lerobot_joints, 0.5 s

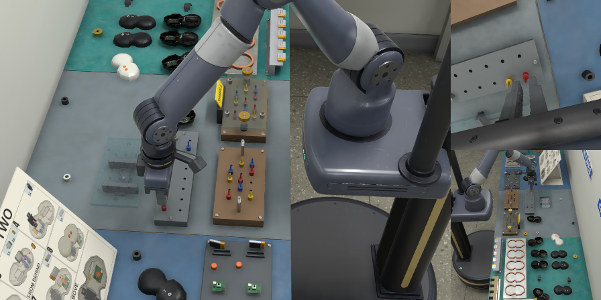R joints -28 48 86 0 45 29, 481 219 868, 1 0 -100, 2 100 0, 13. Torso joints 528. Base. Camera 313 1020 1902, 3 -67 -74, -100 -5 0
{"j1.pos": -27.5, "j2.pos": 48.2, "j3.pos": 86.2, "j4.pos": -0.3, "j5.pos": 44.8, "j6.pos": 28.9, "grip.pos": 11, "t1.pos": 527.9, "forward.pos": 0.0, "left.pos": 0.0, "turn_left.pos": 0.0}

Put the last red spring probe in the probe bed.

{"j1.pos": -27.6, "j2.pos": 50.7, "j3.pos": 86.2, "j4.pos": -0.3, "j5.pos": 42.3, "j6.pos": 29.0, "grip.pos": 11, "t1.pos": 527.9, "forward.pos": 0.0, "left.pos": 0.0, "turn_left.pos": 0.0}
